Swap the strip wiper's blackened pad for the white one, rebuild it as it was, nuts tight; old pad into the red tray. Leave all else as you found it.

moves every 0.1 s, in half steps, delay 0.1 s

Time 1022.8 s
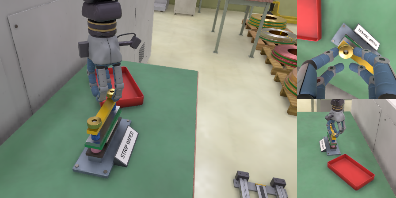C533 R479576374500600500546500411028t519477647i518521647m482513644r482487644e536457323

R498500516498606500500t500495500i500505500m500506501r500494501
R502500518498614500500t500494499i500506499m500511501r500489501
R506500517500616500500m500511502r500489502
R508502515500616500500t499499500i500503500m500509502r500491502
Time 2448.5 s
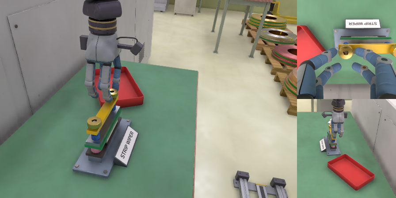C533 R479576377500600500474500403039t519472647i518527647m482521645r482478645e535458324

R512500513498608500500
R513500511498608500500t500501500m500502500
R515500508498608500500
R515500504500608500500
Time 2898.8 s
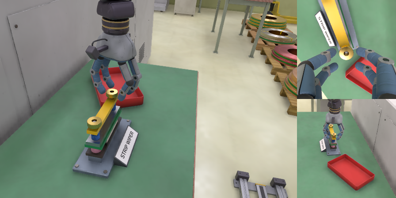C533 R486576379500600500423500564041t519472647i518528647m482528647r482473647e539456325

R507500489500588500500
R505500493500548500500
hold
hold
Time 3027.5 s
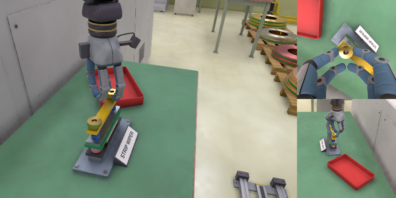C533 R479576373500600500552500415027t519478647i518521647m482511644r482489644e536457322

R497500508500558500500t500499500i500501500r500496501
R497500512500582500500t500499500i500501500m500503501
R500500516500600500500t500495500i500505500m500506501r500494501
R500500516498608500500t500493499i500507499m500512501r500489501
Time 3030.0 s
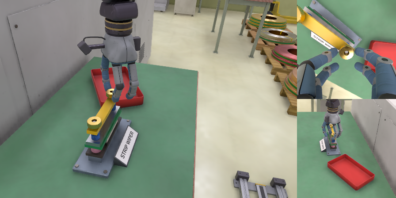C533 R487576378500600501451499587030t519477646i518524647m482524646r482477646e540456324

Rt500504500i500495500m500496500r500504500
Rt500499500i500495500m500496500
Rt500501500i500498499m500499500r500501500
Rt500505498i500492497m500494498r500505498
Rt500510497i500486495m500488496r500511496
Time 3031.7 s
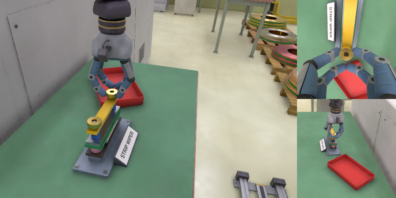C533 R483576380500600500401500488024t519480647i518520646m482508642r482491642e537458326

R483500496502388502500t499509497i501489497m500501501r500499501
R485498492502388502500t499511496i501487495m500497499r500503499
R486500487500388500500t499510497i501488496m500498499r500502499
R492500485500390500500i501488496m500498499
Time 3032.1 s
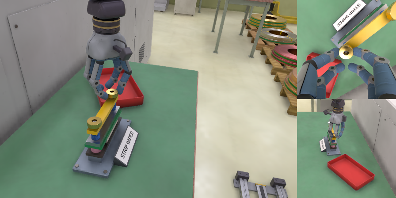C533 R480576379500600500438500422024t519480647i518520647m482509643r482490643e535458325

R492500485502390500500i501488496r500501500
R498500482502388500500i501488496
R500500482502388500500i501489496m500501500r500499500
R500500484500400502500t499509497i501490497
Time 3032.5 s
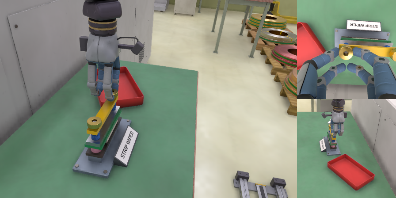C533 R479576375500600500511500401024t519479647i518520646m482508643r482491643e535457323

R505500487500418500500t499507498i501492498m500504502r500496502
R503500492500446500500t499508497i501491497m500502501r500497501
R502500496500474500500t500510496i501489496m500499500r500501500
Ri501489497m500498499r500502499
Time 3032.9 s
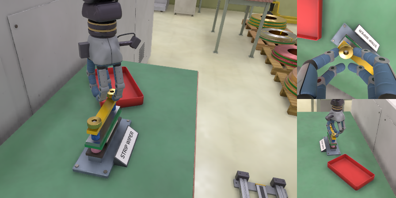C533 R479576373500600500557500418025t519479647i518520646m482511644r482488644e536457322

Rt500511497i501489497
Rt499512496i501487496m500497499r500503499
R500498500500502500500t500506498i500493498m500499499r500501499
R500500500500508500500t500499500i500499500m500501501r500499501
R498500502500520500500i500501500m500502501r500498501
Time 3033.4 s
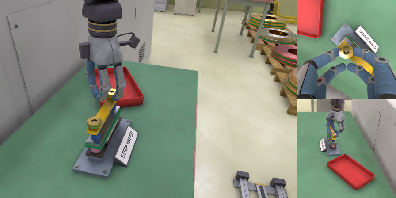C533 R479576373500600500557500418025t519479647i518520647m482508642r482491643e536457322

R498500504500536500500t500499500m500503501r500497501
R497500508500560500500i500501499r500497500
R498500514498588500500t500499500i500501500m500503500
R498500516498606500500t500496499i500505499m500506500r500494500
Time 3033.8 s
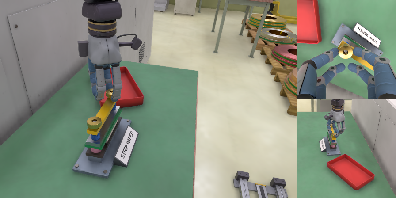C533 R479576374500600500528500404028t519477647i518521646m482511644r482488644e535457323

R500500518498614500500t500493499i500507500m500514502r500487502
R504500516500616498500t500495499m500514502r500487502
R508500517500616498500t500498500m500511502r500489502
R512500515500616500500m500506501
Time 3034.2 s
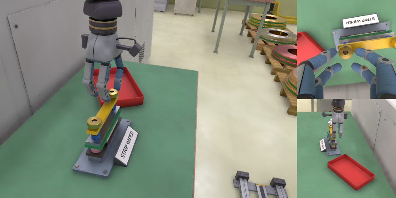C533 R479576378500600500451500413040t519471646i518527646m482523645r482477645e535458325

R514500513498616500500m500504501r500497501
R515500508498616500500r500498501
R517502504500616500500
R518500500500616500500
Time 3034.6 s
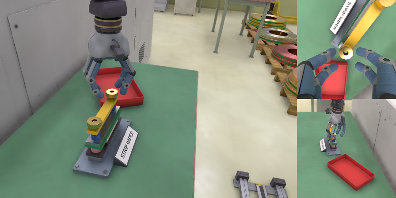C533 R482576380500600500403500476041t519471646i518528646m482528646r482472646e537458326

R518500498498616500500
R516500496498616500500
R515500492500616498500
R513500488500616498500
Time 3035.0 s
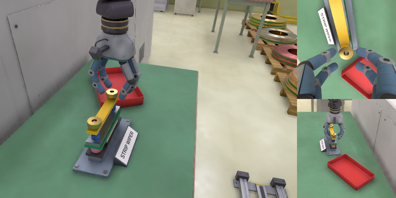C533 R486576380500600500416500554041t519471646i518528646m482528646r482472647e539457325

R510500485500616500500
R508500483498616500500
R504500481498616500500
R500500484498616500500
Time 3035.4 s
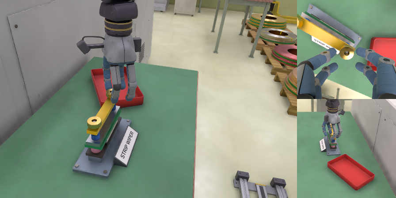C533 R488576377500600500471500596041t519471646i518528646m482528646r482472647e540456323

R498500482500616500500
R494500485500616500500
R490500485500616500500
R486502487498616500500
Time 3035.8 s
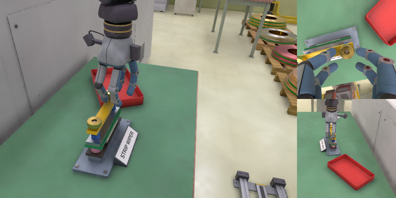C533 R487576373500600500550500587041t519471646i518528646m482528646r482472647e540455321

R485502490498616500500
R483500494498616500500
R484500498500616500500
R482500500498616498500
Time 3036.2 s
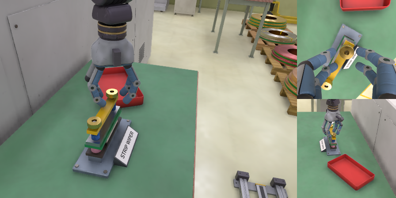C533 R484576371500600500599500513041t519471646i518528646m482528646r482472647e538455321

R482500504498616498500
R486500504500592500500
R494500503500548500500
R498500500500514500500
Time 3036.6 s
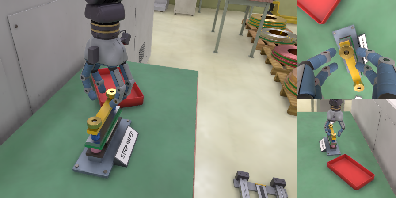C533 R481576372500600500587500450041t519471646i518528646m482528646r482472647e537456321

hold
R500500500
Rt500503500i500497500m500497500r500503500
Rt500507500i500494500m500494500r500505500
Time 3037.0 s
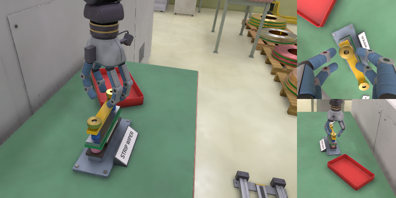C533 R481576372500600500583500445040t519472646i518528646m482528646r482472647e537456322

Rt500510500i500491500m500490500
Rt500505500i500496500m500496500r500505500
Rt500504500i500496500m500496500r500505500
Rt500499500i500501500m500498500r500505500
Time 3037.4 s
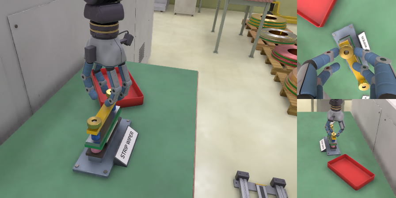C533 R481576372500600500583500445027t519479647i518522646m482521646r482478647e537456322

Rt500504499i500496499m500496499r500503499
Rt500508497i500489497m500490497r500508497
Rt500513495i500483494m500485494r500513494
Rr500512495
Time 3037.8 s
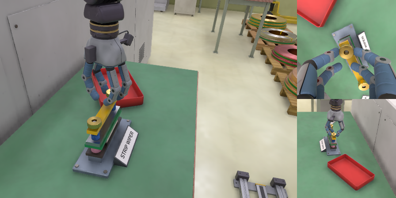C533 R481576372500600500583500445025t519480646i518521646m482512644r482486644e537456322

R502500500500496500500t500513496i500483494m500491497r500509497
R502500498500486500500m500497499r500504499
R506500497500468500500
R508500497500450500500
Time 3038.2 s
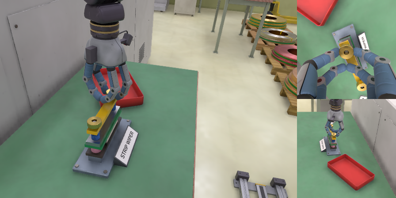C533 R481576372500600500587500450024t519480646i518520646m482506642r482492642e537456322

R512500497500426500500t499512496i500485495m500499500r500501500
R514500496500404500500t499511496
R516500500502388500500i500487496m500500501r500500501
R519500504502382500500t499510497m500501501r500499501
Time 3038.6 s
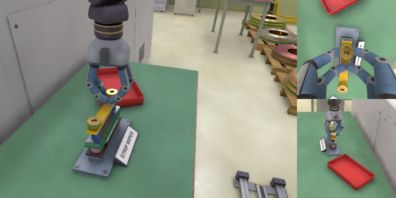C533 R484576371500600500599500514024t519481646i518521646m482506642r482492642e538455321

R517498508500380502500t499509497i500488496r500498500
R515498510500380500500t499508498i500489497m500502501r500498501
R512500513500380500500t499507498i500490497m500504501r500497501
R508500515502382500500t499506498i500492497m500504501r500496501
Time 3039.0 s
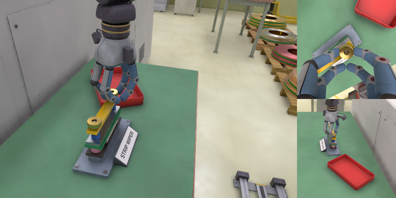C533 R487576373500600500556500583025t519480647i518521647m482508643r482490643e540455321

R504500518500382502500t500505498i500492498m500504501r500496501
R502500518502382500500i500493498m500503501
R500500518502380500500t500506498i500489497m500501500r500501500
R498500516502380500500t499510497i500487496m500496499r500504499
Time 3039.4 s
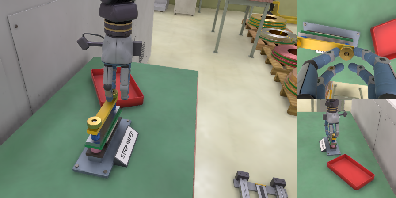C533 R488576377500600501478499597025t519480647i518521646m482512644r482486644e540455323

R492500515500382500500i500486495m500495498r500505498
R489500513500382500500t499511496i500485495m500494498r500505498
R487500512500380500500t499510496i500486495
R485500508502380500500t499509497i500488496m500501500r500499500
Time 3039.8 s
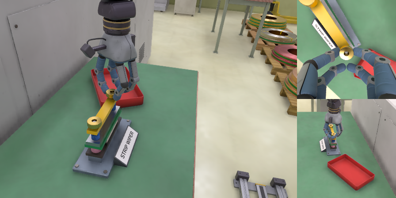C533 R485576379500600500413500550023t519481646i518520646m482507642r482492642e538457325

R483498508502380500500t499507498i500490497m500503501r500497501
R482498504502382500500t499506498i500492498m500505502r500495502
R482500500502382502500i500491497m500503501r500497501
R481500494500382502500t499508497m500501500r500499500
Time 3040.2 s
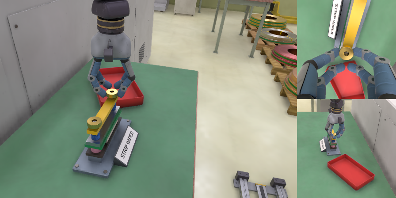C533 R482576380500600500405500470025t519480647i518521647m482510644r482488644e537458326

R485500490500380500500i500490497
R484500488502380500500t500510497i500488496m500497499r500503499
R490500483502380500500t500512496i500485495m500495498r500505498
R490498483500382502500t500513496i500484495m500494498r500506498
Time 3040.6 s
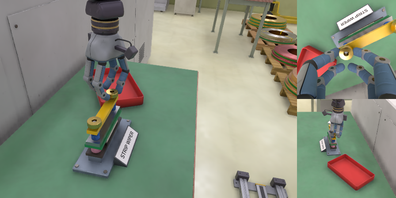C533 R480576378500600500458500409024t519480647i518520646m482508643r482490643e535458325

R494500483500382500500t499512495i500486495
R500500482500382500500t499511496i500487496m500499500r500501500
R500500484502392502500t498510497i500489497m500502501r500498501
R504500485500414502500t499509497i501490497m500503501r500497501
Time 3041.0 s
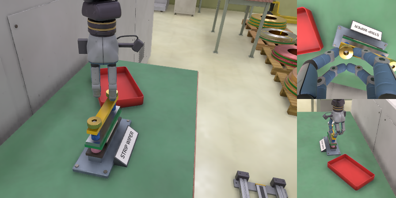C533 R479576375500600500528500404024t519480647i518520646m482506642r482492642e535458323

R503500492500444500500t499508497i501490497m500503501r500497501
R502500496500474500500i501492497m500503501r500497501
hold
Rt499509497i501489497m500499500r500501500
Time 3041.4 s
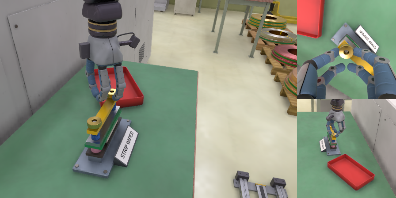C533 R480576373500600500558500419024t519479647i518520646m482510643r482489643e536457322

Rt499512496i501487495m500496498r500504498
R500500500500504500500t500506498i500493498m500498499r500502499
R498500500500508500500t501500500i500501500m500501500r500499500
R498500502500520500500t500499500m500503501r500497501
R496500504500534500500t500499500i500501500m500504501r500496501
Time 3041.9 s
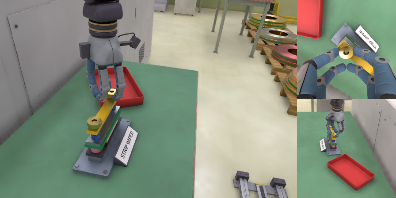C533 R479576373500600500555500416026t519479647i518521646m482508643r482490643e536457322

R497500508500558500500t500499500i500501500
R497500512498586498500t500499500i500501500m500503501r500497501
R500500516498606498500t500495500i500505500m500506501r500494501
R500500516500612500500t500493499i500507500m500514502r500488502
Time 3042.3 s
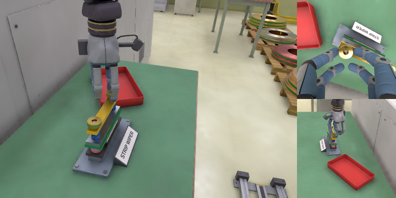C533 R479576375500600500510500401029t519477647i518522646m482512644r482487644e535458324

R504500516500614500500t500495500i500505500m500514502r500488502
R508500515498614500500t500499500m500511502r500490502
R512500515498614500500m500506501
R514500513500614500500m500503501r500497501
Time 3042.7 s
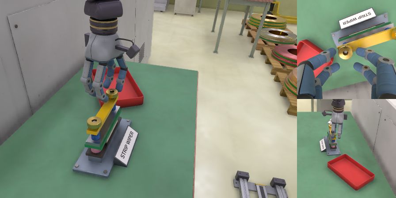C533 R480576379500600500436500423040t519472647i518528647m482525646r482474646e536458325

R513500509500614500500
R515500504498612500500
R516500502498612500500m500501500r500499500
R518502500498614498500
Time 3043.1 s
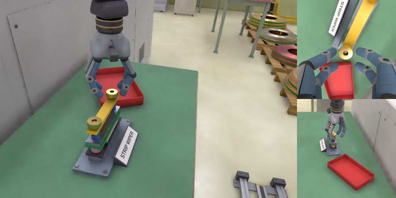C533 R483576380499600500400499491039t519472647i518528647m482527647r482473647e537458326

R518500496500614498500
R515500492500614500500
R513500488500612500500
R511500489498614500500
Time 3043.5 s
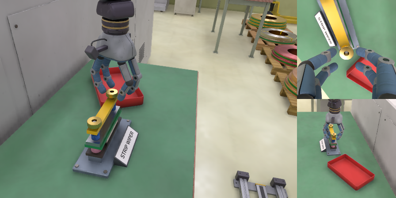C533 R486576379500600500424500565039t519472647i518528647m482528647r482472646e539456324

R509500489498590500500
R505500493500548500500
hold
hold
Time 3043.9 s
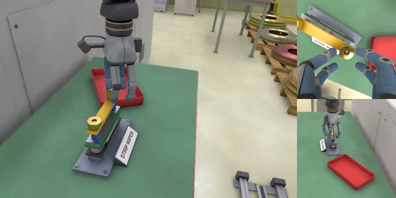C533 R488576377500600500466500594039t519472647i518528647m482528647r482472646e540456323

hold
Rt500504500i500497500m500497500r500503500
Rt500505500i500495500m500493500r500507500
Rt500505500m500495500
Rt500505500i500495500m500495500
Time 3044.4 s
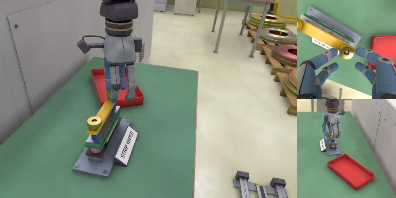C533 R488576377500600500466500594033t519476647i518525647m482524647r482476647e540456323

Rt500505500i500495500m500495500r500505500
Ri500495500
Rt500503499i500495499m500496499r500504499
Rt500507497i500489496m500492497r500509497
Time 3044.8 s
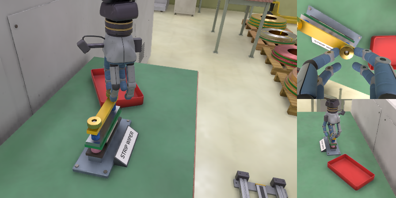C533 R488576377500600500466500594027t519479647i518522647m482519647r482481646e540456323

Rt500511495i500483493m500487494r500514494
Rt500511496m500488495
R500500500500494500500t499513496i500482494m500491497r500509497
R498500502500486500500
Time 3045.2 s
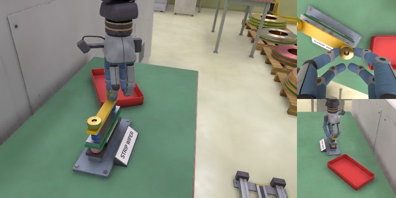C533 R487576377500600500465500594024t519480646i518521646m482508641r482493641e540456323

R498500504500470500500
R497500506500450500500t500511496i500484495m500498500r500501500
R493500509500426500500t500509497i500487496m500501501r500499501
R489500511500402500500t500507498i500489497m500503502r500497502
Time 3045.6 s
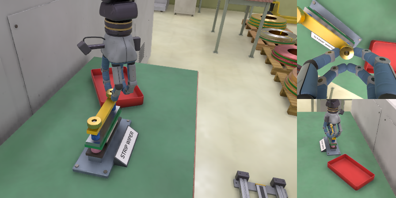C533 R487576378500600500442500582024t519481647i518521646m482507642r482494642e539456324

R487500512500388500500t499506498i500491498m500505502r500495502
R485498510502384502500t499505499i500493499m500506502r500494502
R483498506502382502500t499504499i500495499m500506502r500494502
R482500500502382500500i500496499m500505501r500495501
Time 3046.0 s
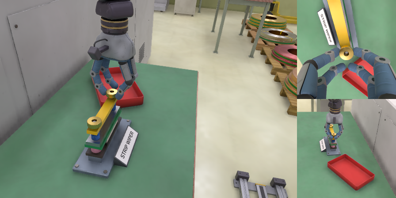C533 R484576380500600500402500519025t519480647i518521647m482512645r482489644e538458326

R482500498502382500500t500504499m500504501r500496501
R483500494500382500500i500497499
R485500490500382500500t500506498i500495498m500499500r500501500
R484500488502384502500t499507498i500493498m500497499r500503499
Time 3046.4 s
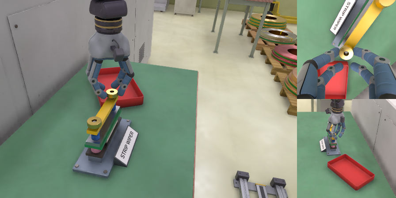C533 R481576379500600500414500449026t519479647i518521647m482516646r482484646e536458326

R488500485502384502500t499508497i500491497m500495498r500504498
R492500483502382500500m500495498r500505498
R496500482500382500500m500497499r500503499
R500498482500384500500t499509497i500491497m500498499r500502499
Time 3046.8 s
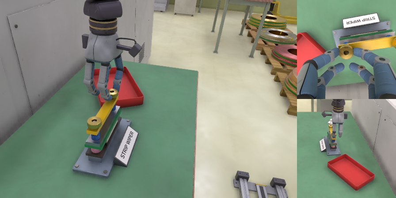C533 R479576376500600500489501401025t519479647i518520646m482512644r482489644e535458324

R500500484500396500500i500490497m500498499r500502499
R504500485500416500500t500507498i500493498m500502501r500498501
R503500490500444500500t500508498i500492498m500501501r500499501
R504500496500474500500m500502501
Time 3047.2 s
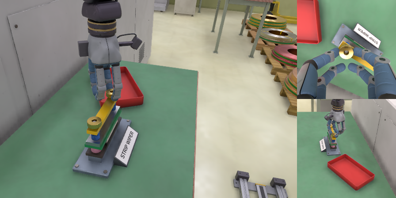C533 R479576373500600500552500415025t519479647i518520646m482511644r482489644e536457322

Rt499508497m500499500
Rm500499500
R500500500500500500500m500500499
R500500500500502500500t500504499i500496499m500501500
R500500500500508500500t501500500i500499500m500501500
